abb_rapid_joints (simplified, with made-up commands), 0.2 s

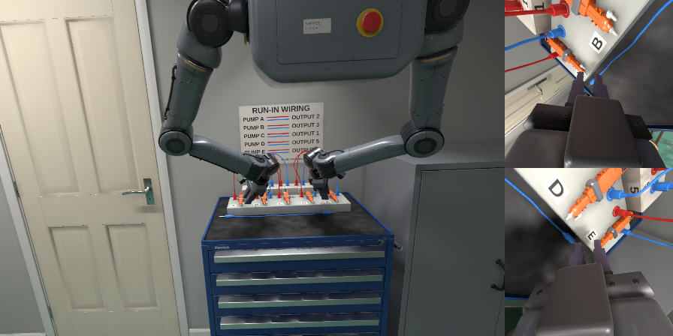R joints 19 19 -74 87 51 -82 -44, 429 -123 87, 41 -32 -85, 80 -33 51, 21. L joints 24 32 -81 93 32 -85 -24, 422 209 84, 43 43 -80, -80 -23 -56, 21. Torso joints 780. Base. Camera -602 157 463, 97 2 -23, 1 -100 -5
T_ROB_R: MoveAbsJ [18.9,18.6,-74.0,86.8,50.9,-82.0,-44.3], v10, fine, tool0;
T_ROB_R: g_MoveTo 20.6;
T_ROB_L: MoveAbsJ [24.1,32.3,-81.3,93.0,31.9,-84.8,-23.7], v10, fine, tool0;
T_ROB_L: g_MoveTo 20.6;
Set_torso [779.8];
Set_base [0.0,0.0,0.0];

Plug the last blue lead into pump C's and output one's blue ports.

T_ROB_R: MoveAbsJ [24.3,16.1,-80.0,81.5,46.4,-92.7,-48.7], v150, fine, tool0;
T_ROB_L: MoveAbsJ [20.3,33.7,-73.1,91.9,23.6,-88.7,-33.1], v300, fine, tool0;
Set_base [-0.1,0.2,0.0];
